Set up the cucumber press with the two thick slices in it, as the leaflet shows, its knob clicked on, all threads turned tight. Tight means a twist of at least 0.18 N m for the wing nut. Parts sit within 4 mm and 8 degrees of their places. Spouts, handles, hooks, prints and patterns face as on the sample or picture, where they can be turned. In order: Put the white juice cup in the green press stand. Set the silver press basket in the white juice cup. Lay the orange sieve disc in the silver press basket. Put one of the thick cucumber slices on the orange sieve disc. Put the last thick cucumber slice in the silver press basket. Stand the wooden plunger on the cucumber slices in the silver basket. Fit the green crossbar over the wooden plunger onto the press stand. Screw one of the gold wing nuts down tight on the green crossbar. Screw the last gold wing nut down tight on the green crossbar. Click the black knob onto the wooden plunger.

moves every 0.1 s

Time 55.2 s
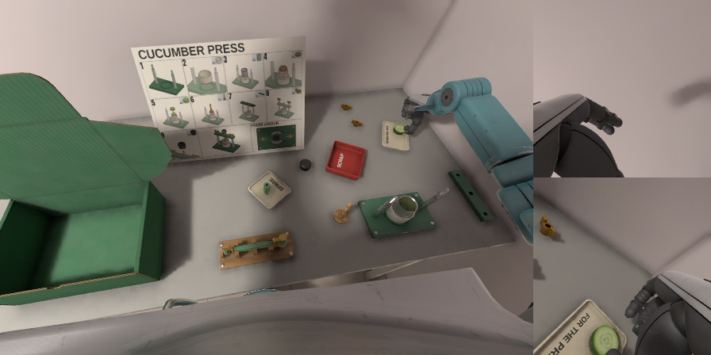C559 R612630378500600500518500598027t516518607i516576607m506544574e607576282 L472488359505590543489543411096t515512623i521394624m504394625e424509293

R500521500
R500513500
hold
hold
Rt500502500i500499501
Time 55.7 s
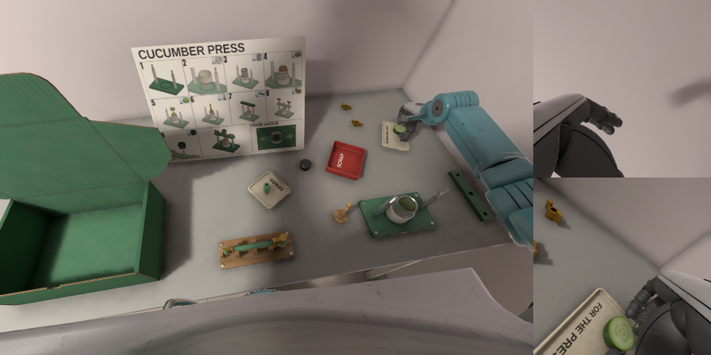C559 R612637378500600501518499598027t516518607i516576607m506544574e605577283 L472487359505590543489543411096t515512623i521394624m504394625e424509293

Rt500505500i500496501
Ri500495501
Ri501495500
R500501500i501495500
Ri500498500
Rt500499499i500499499m500500499
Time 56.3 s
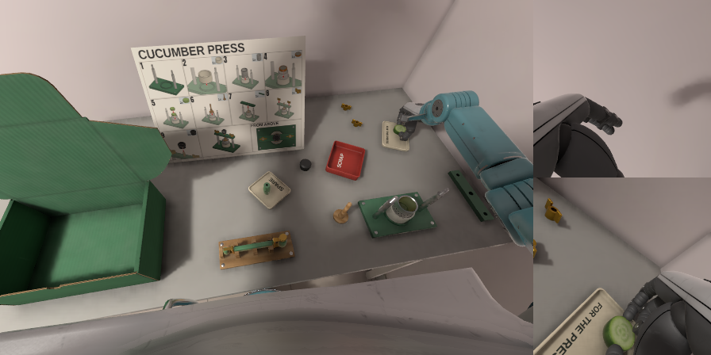C559 R612637378500600501518499598019t516522607i517570608m506544574e605577283 L472487359505590543489543411096t515512623i521394624m504394625e424509293

Rt500500499i500498499m500500497
hold
R500495499t501503500i501496500m500500497
R500489498m500500497
R501483490500498500500m500500497
R501479479500495500500t500504499i500496499m500500497
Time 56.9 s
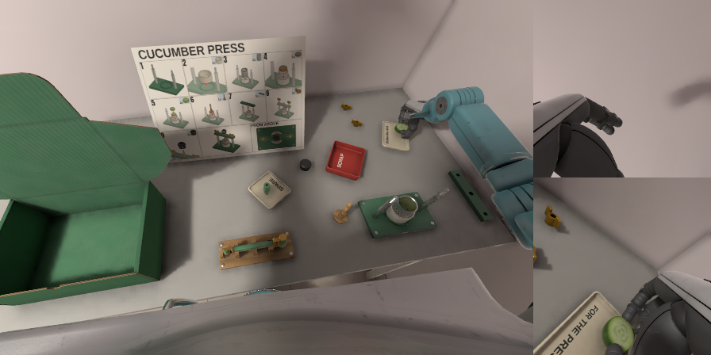C559 R612633376500600501517499599018t517523607i518568608m506544569e608577280 L472488359505590543489543411096t515512623i521394624m504394625e424509293

R502477467500493500500m500500497
R502477459500491501500
R500477454499490501500m500501498
R498477453499489500500
R495478455499488500500
